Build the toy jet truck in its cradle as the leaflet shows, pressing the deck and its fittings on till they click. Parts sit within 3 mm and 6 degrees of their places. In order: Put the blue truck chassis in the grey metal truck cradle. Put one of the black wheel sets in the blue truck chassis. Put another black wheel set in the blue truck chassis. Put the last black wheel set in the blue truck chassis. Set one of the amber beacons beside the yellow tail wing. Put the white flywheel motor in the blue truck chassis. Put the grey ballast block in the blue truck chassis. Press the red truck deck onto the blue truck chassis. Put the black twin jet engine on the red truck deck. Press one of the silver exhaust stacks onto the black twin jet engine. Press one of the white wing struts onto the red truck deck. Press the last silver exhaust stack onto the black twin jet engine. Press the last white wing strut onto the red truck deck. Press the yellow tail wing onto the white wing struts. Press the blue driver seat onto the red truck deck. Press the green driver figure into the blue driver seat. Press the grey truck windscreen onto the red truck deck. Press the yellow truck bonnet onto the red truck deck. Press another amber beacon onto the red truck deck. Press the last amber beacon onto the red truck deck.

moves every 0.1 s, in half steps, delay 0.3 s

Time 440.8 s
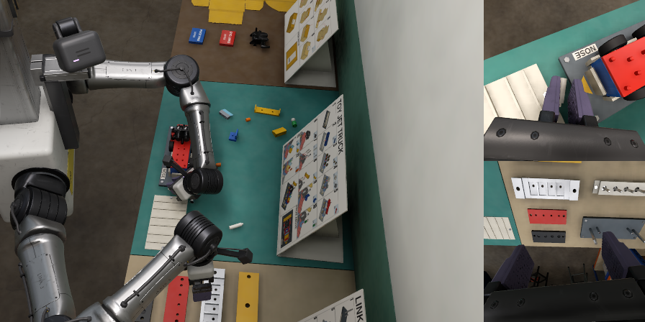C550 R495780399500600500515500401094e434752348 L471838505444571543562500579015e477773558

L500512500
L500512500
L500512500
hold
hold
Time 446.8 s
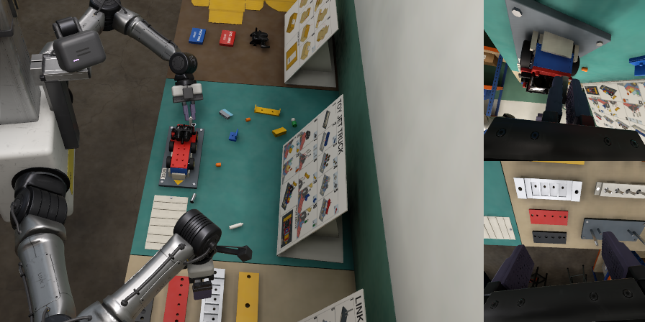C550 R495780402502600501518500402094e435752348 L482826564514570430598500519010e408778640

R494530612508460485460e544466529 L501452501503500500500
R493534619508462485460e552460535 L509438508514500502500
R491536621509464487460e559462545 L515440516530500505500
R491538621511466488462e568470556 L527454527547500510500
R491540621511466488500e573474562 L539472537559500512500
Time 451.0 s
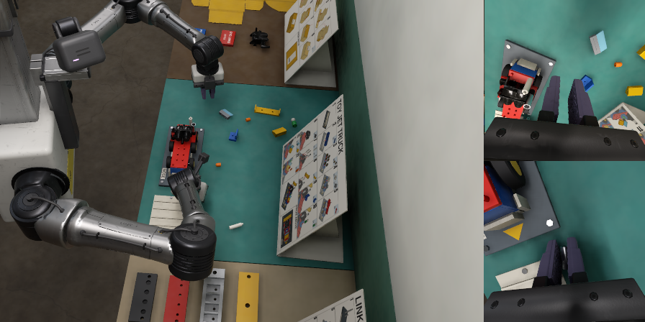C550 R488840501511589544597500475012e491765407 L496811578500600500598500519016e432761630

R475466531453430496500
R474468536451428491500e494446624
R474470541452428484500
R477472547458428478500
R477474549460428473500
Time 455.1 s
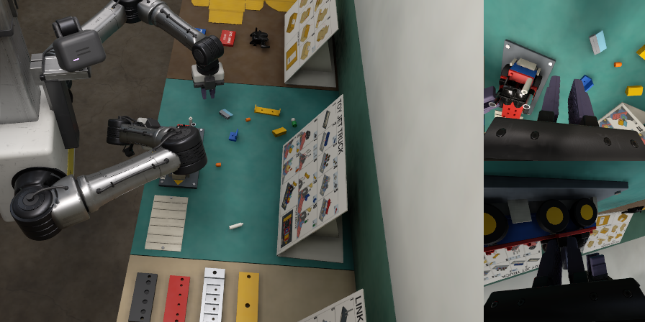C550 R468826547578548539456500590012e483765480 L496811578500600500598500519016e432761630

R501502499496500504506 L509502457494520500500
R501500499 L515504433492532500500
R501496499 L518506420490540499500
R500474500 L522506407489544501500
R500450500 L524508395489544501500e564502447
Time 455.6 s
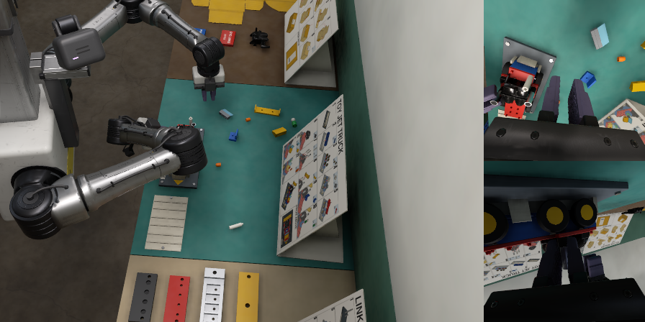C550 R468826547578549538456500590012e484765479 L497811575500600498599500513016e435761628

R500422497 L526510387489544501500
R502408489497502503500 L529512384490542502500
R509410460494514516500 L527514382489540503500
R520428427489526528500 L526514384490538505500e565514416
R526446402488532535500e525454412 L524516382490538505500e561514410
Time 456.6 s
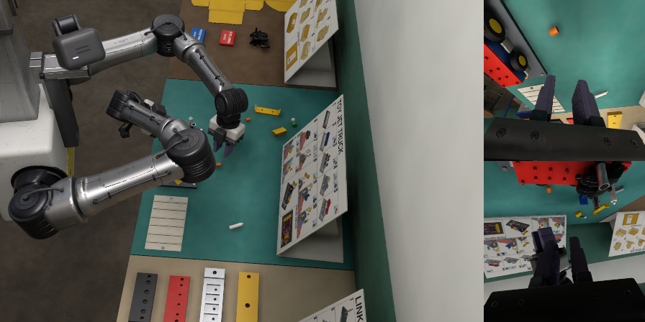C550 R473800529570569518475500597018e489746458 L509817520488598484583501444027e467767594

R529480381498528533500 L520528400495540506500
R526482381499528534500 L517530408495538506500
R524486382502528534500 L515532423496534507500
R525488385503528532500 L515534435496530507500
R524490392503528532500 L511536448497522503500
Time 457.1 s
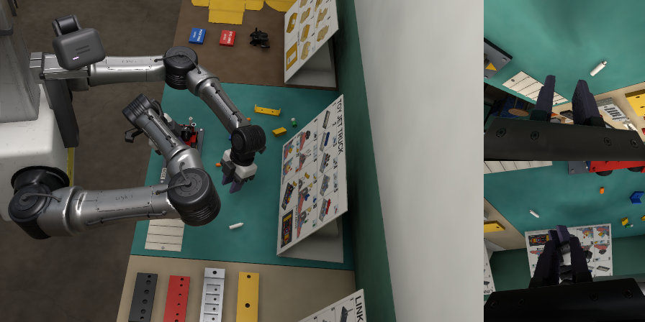C550 R479792499548588501499500600018e492744425 L515823492476596484558501418027e476774564

R521492401506528532500 L509536457499514501500
R519496415507526531500 L506536473500508500500
R517500427507524528500 L505532486
R514504440507520522500e461514436 L503522497500500500500
R511506448505516518500
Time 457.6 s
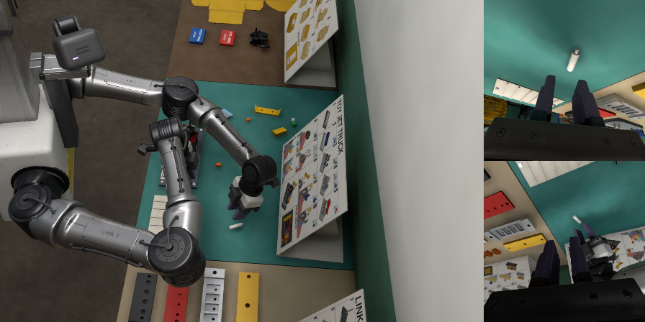C550 R485789471520598496524500597018e483750392 L519832476468594487537500407027e476780540

R509510460503512511500 L500500500
R508514470502506507500
R503512484
hold
R500500500
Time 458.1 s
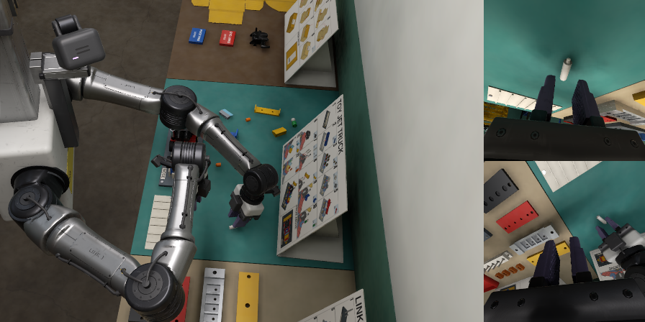C550 R489790456501600500539500592018e474754376 L519837474467594488536500407027e475783535

hold
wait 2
L500518500
L501534501
L499538501e496512496
L499528501
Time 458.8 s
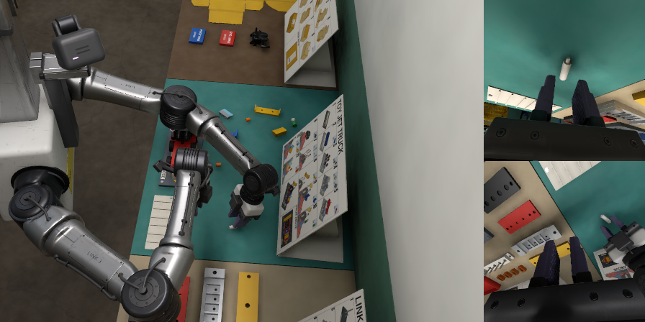C550 R489791453500600500540500592018e473756374 L519837474468594488536500407027e475783535

L501514501
hold
hold
L500500500500500500473
hold
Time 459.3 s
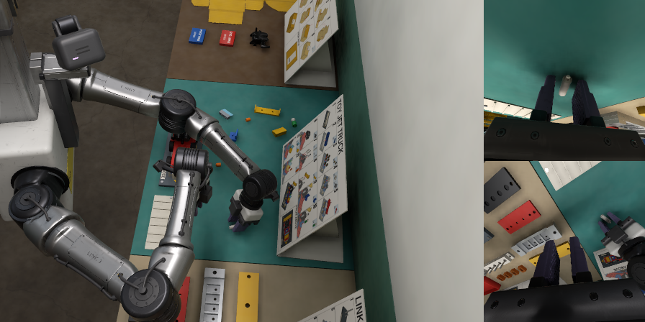C550 R489791453500600500540500592018e473756374 L519843474467594488536500407027e475786534

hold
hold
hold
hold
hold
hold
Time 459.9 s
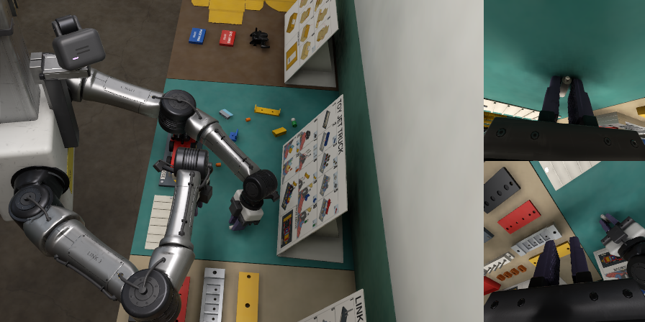C550 R489791454500600500540500592018e473756374 L519844474468594488536500407011e475786534

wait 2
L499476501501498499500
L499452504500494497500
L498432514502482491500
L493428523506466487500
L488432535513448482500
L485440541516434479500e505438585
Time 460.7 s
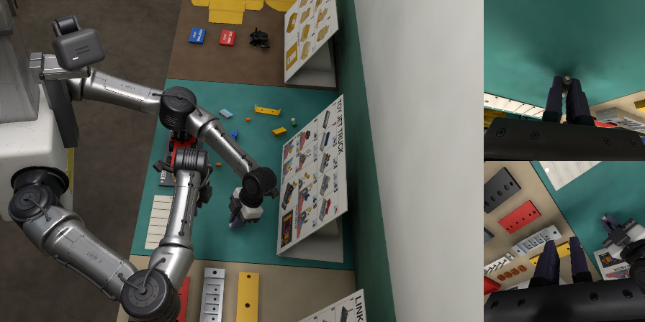C550 R489791453500600500540500592018e473756374 L519839474469594488538500407010e475783537

L483450546520428480500e500434575
L482456551524424482500e495436560
L478464558527424484500e493442547
L477464562529424488500e491440537
L473470567531426493500
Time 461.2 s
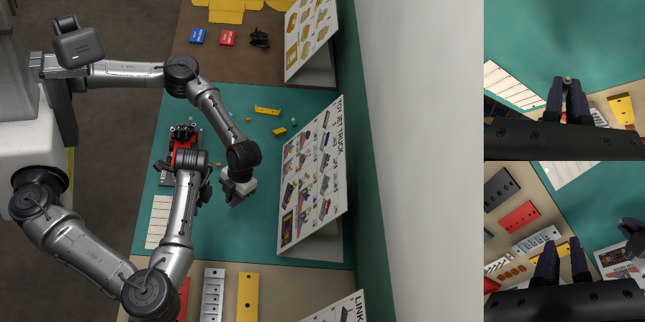C550 R489791454500600500540500592018e473755374 L516823483491599489575500434010e477769557

L470470570531426495500
L466474571531426501500
L465478573530426505500e491466519
L462480573532428510500e490470520
L460482575529428512500e489476528
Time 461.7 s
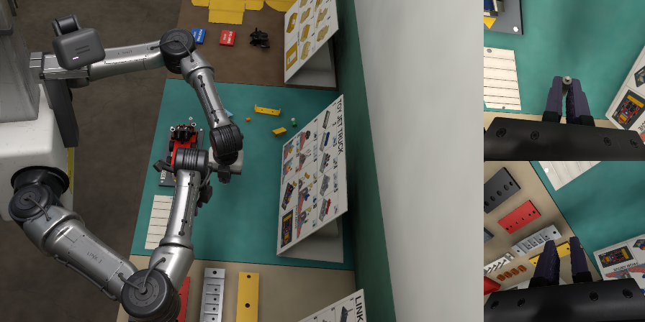C550 R489791454500600500540500592018e473756374 L510815497501599510599500488010e475755567

L459486576528428517500
L458488575525428520500
L457492572523428523500
L457492569520428526500e482490548
L457496569517428529500e477482549
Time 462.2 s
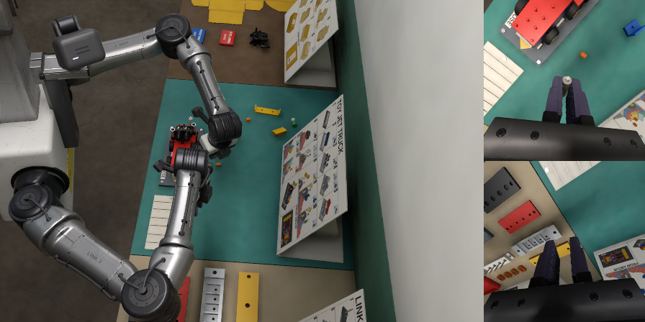C550 R489791453500600500540500592018e473756374 L500809518479592532583500556010e472749574

L460496566514426529500e472492561
L460500563509426529500e470508570
L461502559505426531500e464522580
L464504556500426533500e454536590
L466508553498426533500
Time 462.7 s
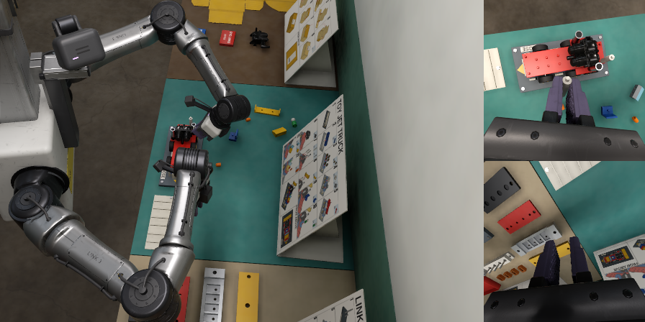C550 R489791453500600500540500592018e473756374 L488807536442579520533500594010e467747588

L469512550493426532500
L473514545489426530500
L477516541485428526500e420560590
L481518537484434524500e411566584
L484520534483442519500e415566571
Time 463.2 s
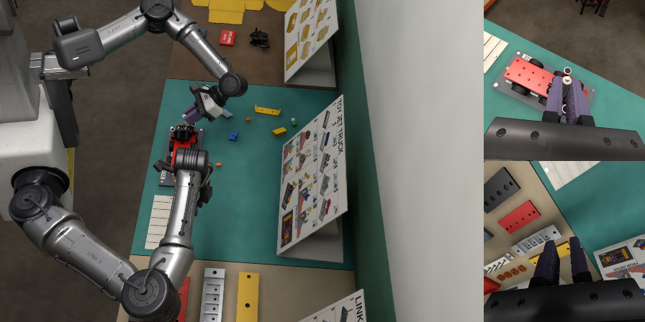C550 R489791454500600500540500592018e473756374 L479809550423559474468500595010e455755610

L488526532485452514500e422554554
L489534528489466509500
L491542522493480505500
L496542513496490502500
L498536506
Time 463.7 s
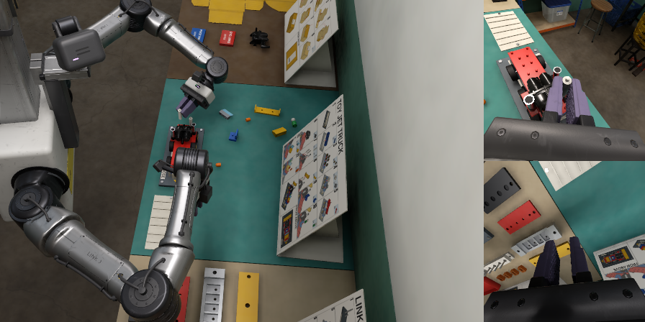C550 R489791454500600500540500592018e473756374 L474814559441538428423500563010e434770629

L499522501
hold
hold
hold
L501502499
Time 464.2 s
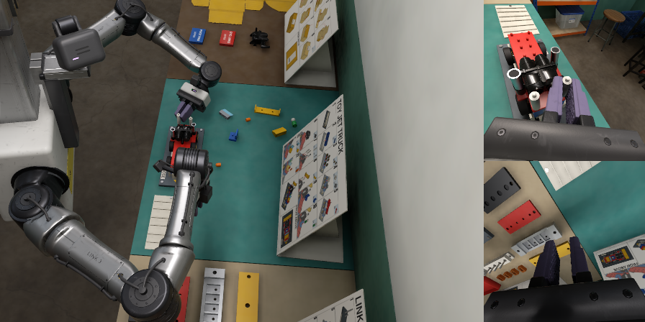C550 R489791453500600500540500592018e473756374 L473823562448534422417500555010e429775632

L503504500
L503508500
L500510500501500499500
L500510500
L500510500
L500514500
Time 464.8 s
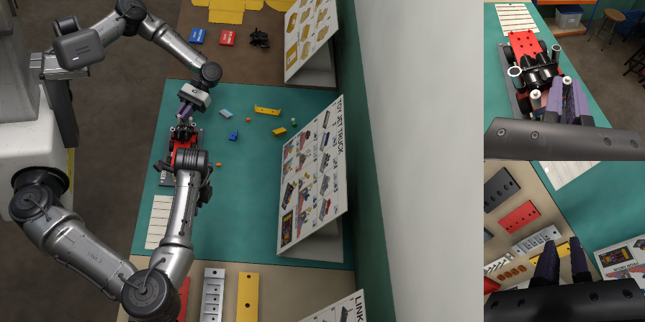C550 R489791453500600500540500592018e473756374 L473824563448534422417500556010e430776631

L500518500
hold
R499500499500502500500
hold
hold
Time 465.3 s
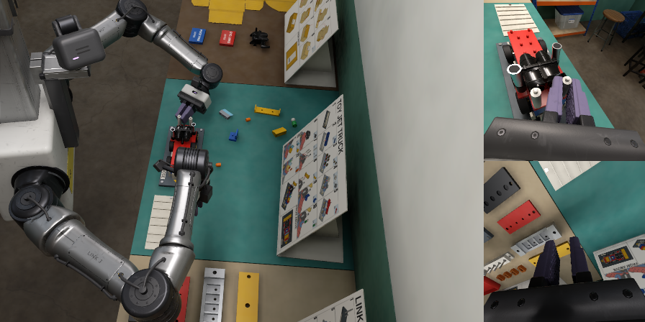C550 R489791454500600500540500592018e473756374 L474825563448534422417500556010e430777631

L499504499503500500510
L499502499503500500506
L499500499
L499496499
L499478499
L500452500
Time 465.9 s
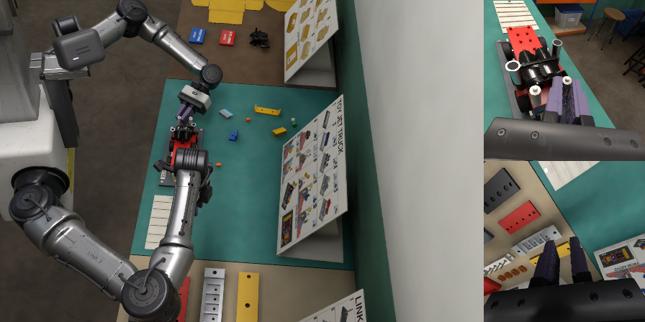C550 R489791454500600500541500591018e473756374 L474826563447534422417500556010e430777631

L501424501
L507414504503504497526
L531438517515520486500
L557472529530538476500
L580496536535546467500e583464446
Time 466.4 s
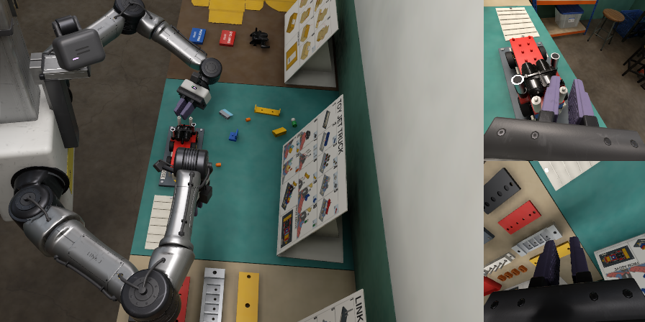C550 R489791453500600500541500591018e473756374 L473817562448535422417500556016e429773632

L589510539533546465500e580466440
L592520541529544464500e573476439
L593524543526544464500e570484436
L597526544522542463500e559490440
L602530542518540462500e557494439
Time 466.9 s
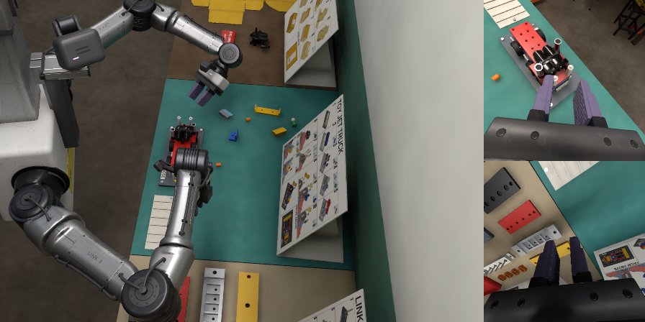C550 R489791453500600500541500591018e473756374 L486809569440558446434501575030e442764624

L603534544516540461500
L602536542515540459500
L600540541512540460500
L597542538508540458500
L590542534505538459500
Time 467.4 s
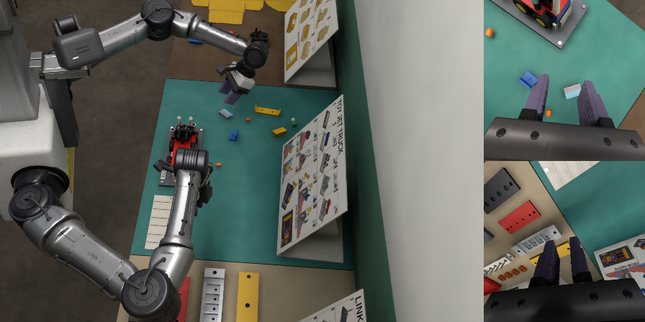C550 R489791454500600500541500591018e473756374 L513816581451586483468501595042e457762608

L580542531502536462500
L570542527501534466500e513522477
L559542521500530467500e510522485
L549542517499524475500e507522483
L539542513498516482500e513530477
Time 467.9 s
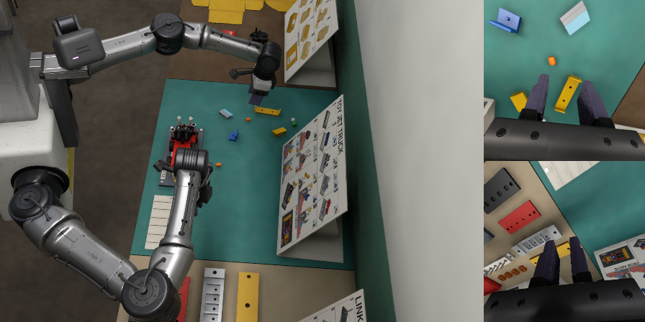C550 R489791453500600500541500591018e473756374 L534824589478597499498501600042e465767598

L527542508499510489500
L514536505
L506522502
L501508501
hold
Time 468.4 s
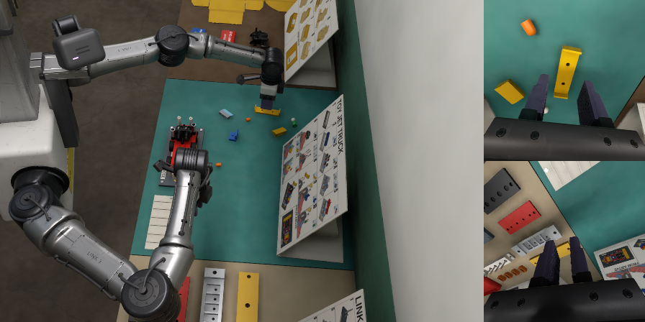C550 R489791454500600500541500591018e473756374 L547834594499600500518501598042e468774592

hold
L500518500
L500534500
L499538499
L499528499
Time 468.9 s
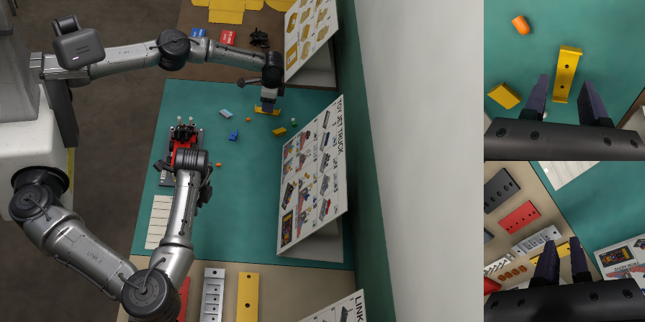C550 R489791454500600500541500591018e473756374 L548838594500600500520500598042e468776590

L500516500
hold
hold
L500500500500500500472
hold
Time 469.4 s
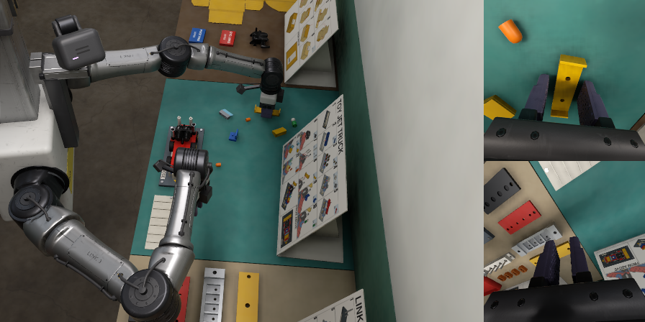C550 R489791453500600500541500591018e473756374 L548845594500600500519500598042e469780588

hold
hold
hold
hold
hold
hold
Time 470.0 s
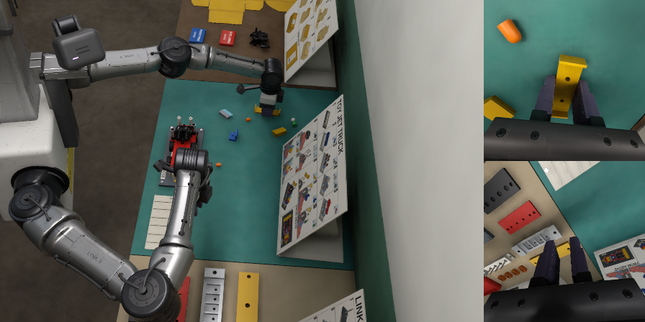C550 R489791454500600500541500591018e473756374 L548845594500600500519500598025e469781588

L496478499
L490454496
L475434492500498500500
L454430480499496501500e461436577
Re500500500 L430432470499494501500e447432587
L414438461499494501500e441438581
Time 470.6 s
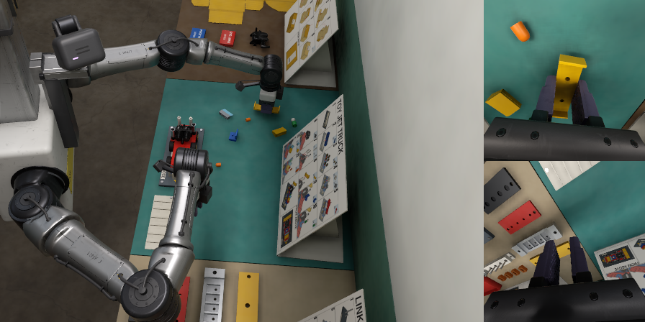C550 R489791453500600500541500591018e473756374 L547839593501600500519500598025e467777592

L403446456499494501500e435450576
L395448452e440456564
L391456451499496501500e438462557
L391462451499494501500
L389468450499494501500
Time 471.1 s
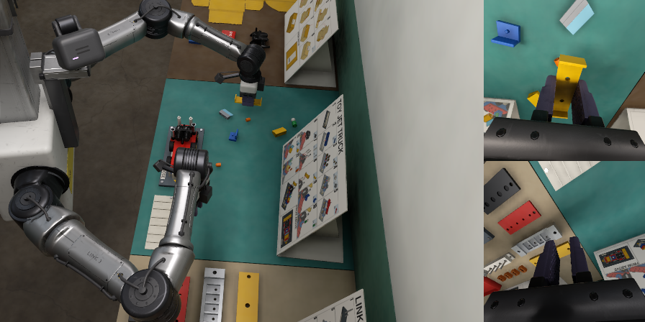C550 R489791454500600500541500591018e473756374 L527823585501600500515500599025e454762612

L392472450500494503500
L398476452e459480528
L405482456499496501500e469486520
L414490461499496501500e474492517
L423496466499494501500e479492511
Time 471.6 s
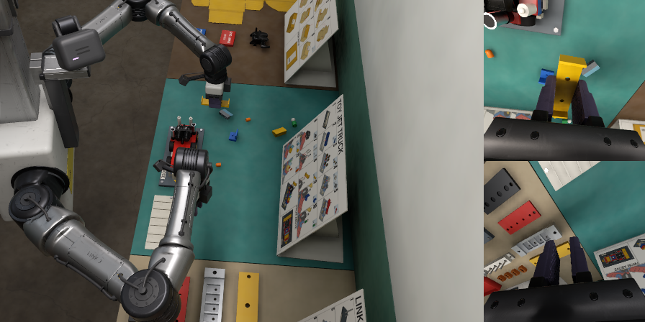C550 R489791454500600500541500591018e473756374 L500814572501600501510499599025e440755624

L437506471e486500509
L451516477e493506505
L472526486
L488530495
L499520499
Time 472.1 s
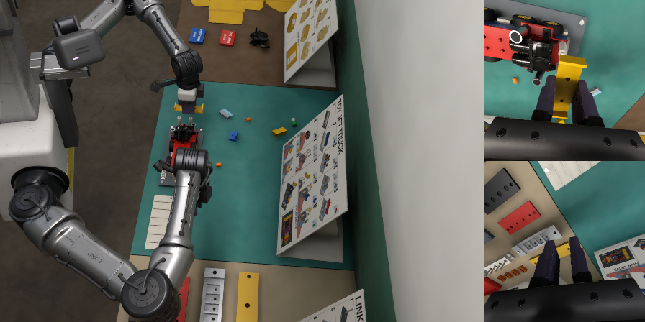C550 R489791454500600500541500591018e473756374 L480813563501600500507500600025e433752628

hold
L501502501500498500500
L500500500
hold
hold
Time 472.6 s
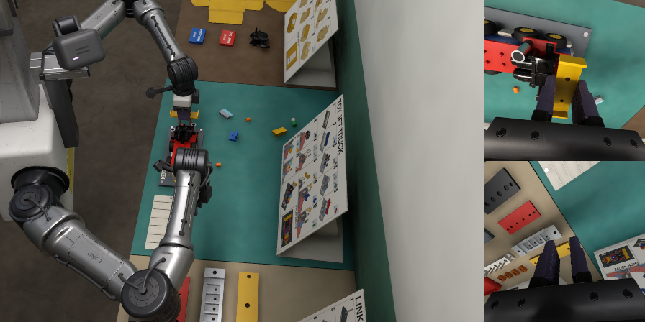C550 R489791454500600500541500591018e473756374 L478818562500600500507500600025e433755628

L501502501
hold
L501506501
L500508500
L500510500
L500510500
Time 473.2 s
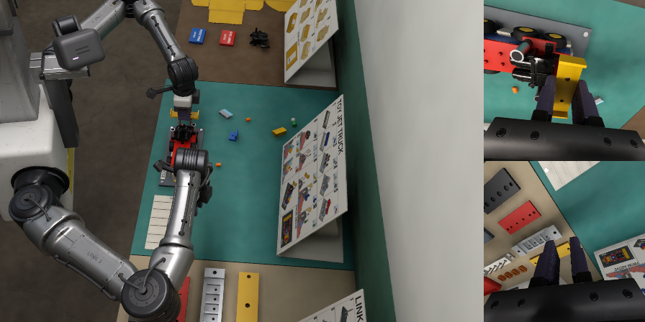C550 R489791454500600500541500591018e473756374 L478818562500600500506500600025e433755628

L500510500
L500512500
L500510500
L500512500
hold
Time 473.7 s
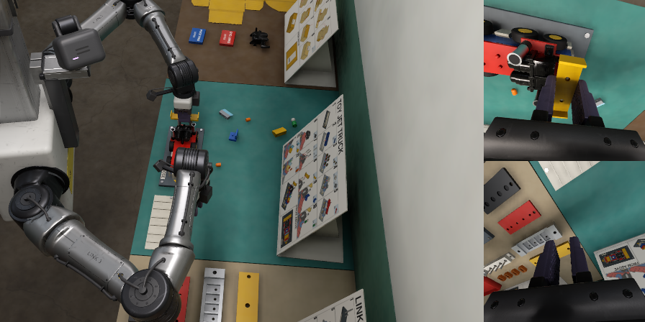C550 R489791453500600500541500591018e473756374 L478821562500600500506500600025e434756628

L499512501
hold
hold
L499516501
L499520501
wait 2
L499510501501498501510
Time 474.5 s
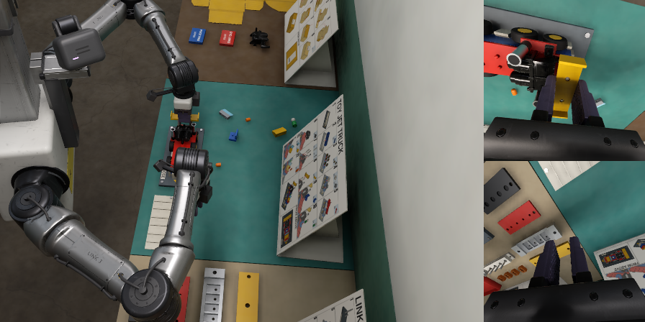C550 R489791454500600500541500591018e473756374 L478821562500600500506500600025e434756628

L499502501501498501506
L499500501500500500500
L499498501
L501478501500504500500
L506460500500512500514
L513462501500538500500e500480497
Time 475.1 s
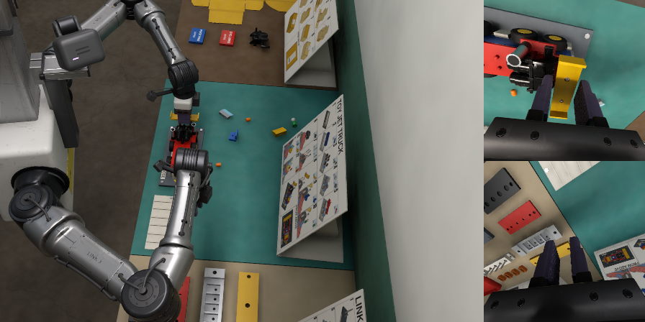C550 R489791453500600500541500591018e473756374 L478821562500600500506500600035e434756628

L520478502500564500500e507486493
L526488501500584500500e512490489
L530492500500592500500
L534494501500596500500
L537496501500598500500
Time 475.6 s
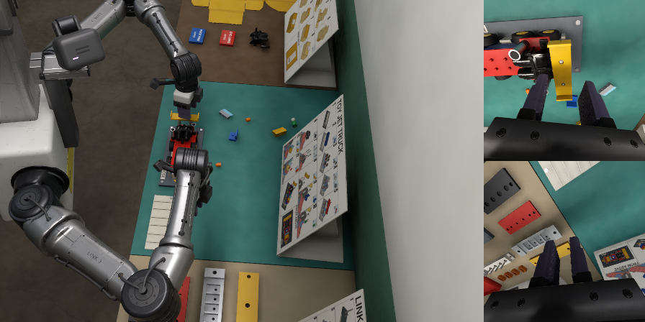C550 R489791454500600500541500591018e473756374 L481814562500600500538500593048e434753628

L540498501501598499500
L541502502501596499500e522504485
L544504502500596500500e523502483
L545506500500596500500e523504483
L545510500500596500500e523508483
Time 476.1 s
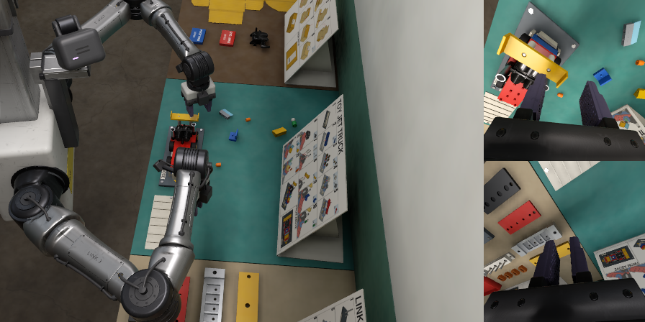C550 R489791454500600500541500591018e473756374 L490813562500600500595500532048e438754625

L544514502500594500500e524512482
L544516502500594500500e524514482
L544518502499594499500e520512483
L541522502499596499500
L538524502501594499500
